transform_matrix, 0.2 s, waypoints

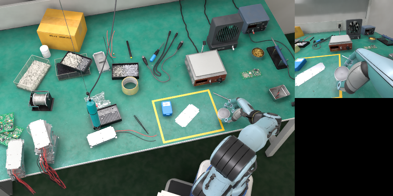R 522 82 55, -10 59 -80, 99 15 0, 31, tips 18 22 148, 18 88 149, 7 54 74, -12 50 67, -26 49 61. Camera -301 192 1438, 49 16 -86, 30 -95 -1
matrix: -0.121 0.988 -0.096 0.522 0.793 0.154 0.590 0.082 0.597 -0.005 -0.802 0.055; gripper: 0.031; thumb: 0.018 0.022 0.148; index: 0.018 0.088 0.149; middle: 0.007 0.054 0.074; ring: -0.012 0.050 0.067; little: -0.026 0.049 0.061

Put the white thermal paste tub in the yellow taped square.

matrix: -0.261 0.946 -0.192 0.506 0.757 0.324 0.568 0.133 0.600 0.003 -0.800 0.047; gripper: 0.016; thumb: 0.019 0.042 0.144; index: 0.020 0.069 0.146; middle: 0.007 0.053 0.075; ring: -0.012 0.051 0.067; little: -0.025 0.047 0.062
